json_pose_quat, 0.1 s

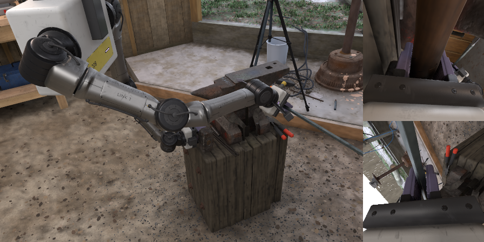R 721 86 777, 62 45 -64, -52 -38 -77, 13. L 395 185 575, 87 50 -8, 5 6 100, 37. Base. Camera 548 -928 1433, -18 80 -57, 98 15 -10
{"right": {"position": [0.721, 0.086, 0.777], "rotation": [0.377, -0.809, 0.408, -0.190], "gripper": 0.013}, "left": {"position": [0.395, 0.185, 0.575], "rotation": [0.348, 0.361, 0.639, 0.584], "gripper": 0.037}, "base": [0.000, 0.000, 0.000]}

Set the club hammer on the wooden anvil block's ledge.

{"right": {"position": [0.722, 0.086, 0.776], "rotation": [0.377, -0.809, 0.409, -0.190], "gripper": 0.000}, "left": {"position": [0.397, 0.185, 0.569], "rotation": [0.358, 0.351, 0.643, 0.579], "gripper": 0.000}}
